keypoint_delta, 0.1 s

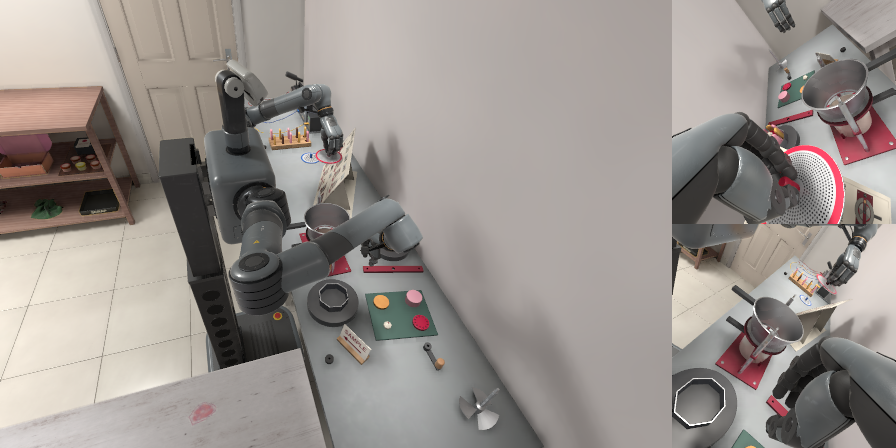R 159 726 641, 0 100 0, -25 0 97, 18, tips 17 30 123, 25 64 124, 6 64 124, -14 64 121. L 30 714 1195, 1 100 -1, -58 1 81, 4, tips 17 -35 123, 24 -57 125, 6 -55 125, -13 -50 121. Base. Camera 1023, 6 68 73, 100 -8 0

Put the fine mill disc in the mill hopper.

R500500500t500500500i500501500m500500500r501499500 L504495454506500496496500500t503482494i499512495m500507497r500499500 B500500500
